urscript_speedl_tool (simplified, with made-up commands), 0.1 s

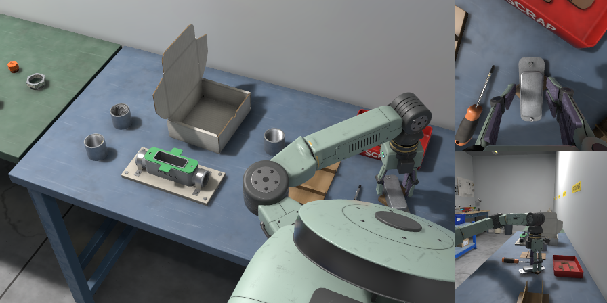R 349 1215 1017, 0 100 0, 100 0 8, 56. Base. Camera 1249, -3 72 69, 100 5 0

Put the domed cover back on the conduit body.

speedl(in_tool([0.000, -0.001, -0.006, 0.00, 0.00, 0.00]), a=5)
rq_move(221)
set_base([0.000, 0.000, 0.00])
